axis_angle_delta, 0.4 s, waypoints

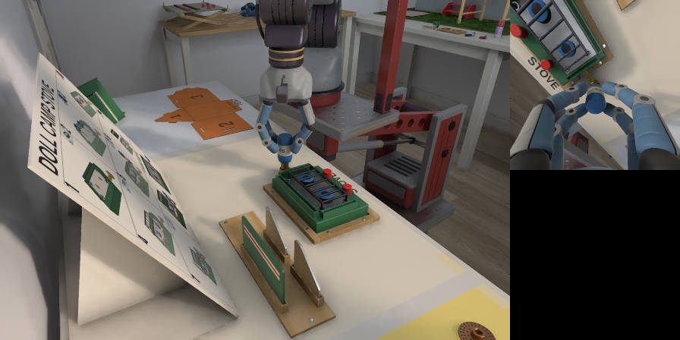R 596 253 75, 0 -1 -100, 76 -65 0, 20, tips 18 -18 147, 18 18 147, -18 18 147, -18 -18 147. Base. Camera 985 760 393, -46 -73 -51, -84 55 -4

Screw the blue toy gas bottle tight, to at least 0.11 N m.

position: 0.0 0.0 -0.1; rotation: 0.00 0.01 1.00 53.0; gripper: 2.0; index: 0.0 0.0 0.0; middle: 0.0 0.0 0.0; ring: 0.0 -0.1 0.0
base: 0.0 0.0 0.0
